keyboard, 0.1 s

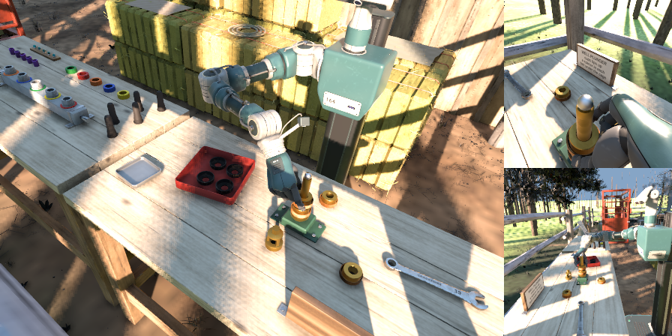R 167 627 615, 54 84 -5, -8 0 -100, 33, tips 15 14 124, 15 79 125, 7 45 63, -10 43 56, -22 42 51. Base. Camera 731, 3 65 76, 100 -5 0

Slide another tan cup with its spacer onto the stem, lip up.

> f2 s1 x15
